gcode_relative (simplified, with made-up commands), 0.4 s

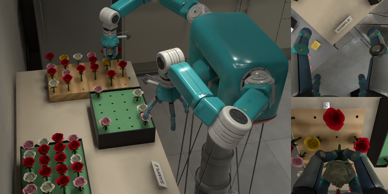R 410 -437 126, 1 0 -100, 74 67 1, 2, tips 0 -7 123, 7 0 123, 0 8 124, -8 0 123. L 349 227 305, 0 0 -100, 0 -100 0, 126, tips 0 73 123, 73 0 123, 0 -73 123, -73 0 123. Base. Camera 752 1315 1259, -23 -76 -61, -96 26 3

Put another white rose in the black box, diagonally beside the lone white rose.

T1 G91 G1 X-8.3 Y74.0 Z37.3 A0.0 B0.0 C0.0 S0.0
